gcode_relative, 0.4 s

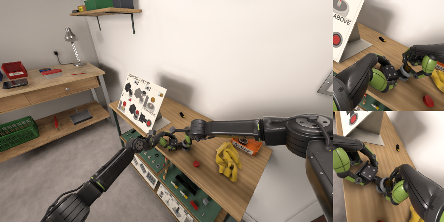R 587 -129 40, 0 1 -100, 100 -5 0, 4, tips 17 34 106, 18 62 107, 6 43 69, -10 40 61, -21 40 55. L 595 -56 29, -7 -82 -56, -99 11 -3, 45, tips 20 -17 124, 25 -78 125, 8 -77 125, -10 -43 56, -22 -41 51. Base. Camera 109 -4 578, 83 -2 -56, -3 -100 0

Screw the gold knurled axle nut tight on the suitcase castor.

T1 G91 G1 X-0.4 Y0.8 Z-0.2 A0.0 B0.0 C-47.3 S0.0
T1 M100 (thumb) -1.4 -10.8 6.7
T1 M100 (index) -2.4 9.6 6.6
T1 M100 (middle) 0.0 0.1 -2.7
T1 M100 (ring) 0.0 1.1 -1.4
T1 M100 (little) -0.7 -0.4 -1.8
T2 G91 G1 X0.1 Y0.7 Z0.0 A0.0 B0.0 C0.0 S30.0
